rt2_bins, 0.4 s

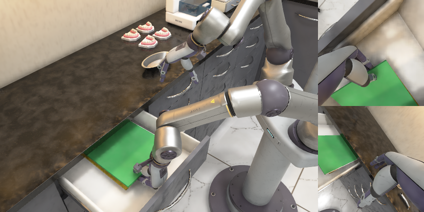R 525 -6 1027, -14 -4 -99, 89 -43 -11, 106, tips 16 -13 136, 28 115 137, 6 115 138, -18 116 134. L 699 235 811, 56 -58 -59, 40 -43 81, 6, tips 17 -38 136, 23 -62 140, 6 -59 139, -13 -60 136. Camera 698 764 1592, -10 -74 -66, -99 13 0

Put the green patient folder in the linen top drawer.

0 128 128 128 128 128 128 0 128 128 128 128 128 128 128 128 128 128 128 128 125 130 129 143 142 129 229 124 155 140 130 105 137 128 120 132 127 119 131
